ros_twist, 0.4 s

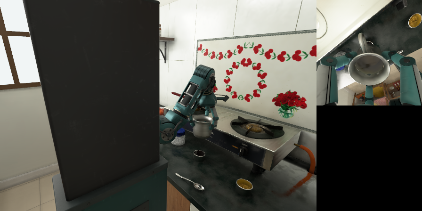R 12 -478 195, 0 0 -100, -43 90 0, 71, tips 0 -42 152, 37 21 152, -41 23 152. Base. Camera -434 100 503, 78 -56 -30, -58 -81 0

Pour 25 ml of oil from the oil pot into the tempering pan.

twist: {linear: {x: 0.180, y: -0.129, z: 0.086}, angular: {x: 0.00, y: -0.01, z: 0.22}}
gripper: {position: 0.056}
thumb: {thumb_x: 0.000, thumb_y: 0.000, thumb_z: 0.000}
index: {index_x: 0.000, index_y: 0.000, index_z: 0.000}
middle: {middle_x: 0.000, middle_y: 0.000, middle_z: 0.000}
cmd_vel: {linear: {x: 0.000, y: 0.000}, angular: {z: 0.000}}
